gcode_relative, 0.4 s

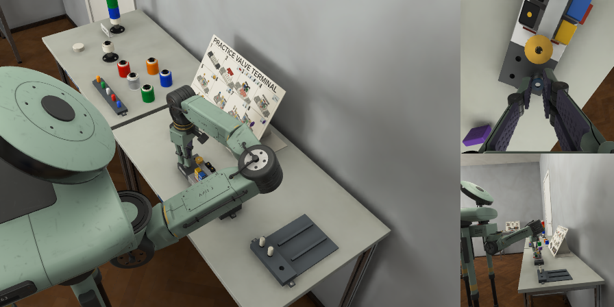R 506 310 69, 0 0 -100, -87 -50 0, 15. Base. Camera 152 -645 1115, 33 62 -71, 88 -47 1

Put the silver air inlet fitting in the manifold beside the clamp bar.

G91 G1 X0.0 Y-0.1 Z1.0 A0.0 B0.0 C12.0 S25.4
